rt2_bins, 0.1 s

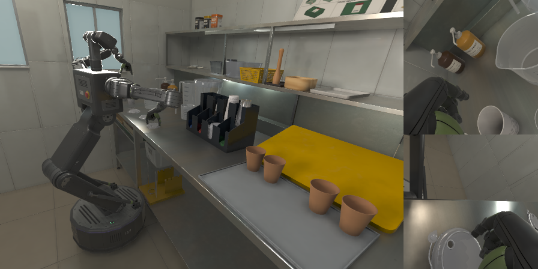R 307 -163 20, 14 7 -99, -45 89 0, 52, tips 15 2 124, 15 94 125, 6 44 74, -10 40 66, -21 39 60. L 487 451 297, 3 17 -99, -100 9 -1, 69, tips 15 12 123, 15 -101 125, 6 -43 74, -9 -41 66, -21 -39 59. Base. Camera -589 -1341 512, 72 59 -36, 65 -76 6

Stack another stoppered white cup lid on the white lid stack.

0 128 129 128 128 128 128 157 128 130 129 128 126 128 128 128 126 128 128 127 128 128 127 128 128 128 128 128 128 72 128 128 128 128 128 128 128 128 128 128 128 128 128 128 128 128 128 128
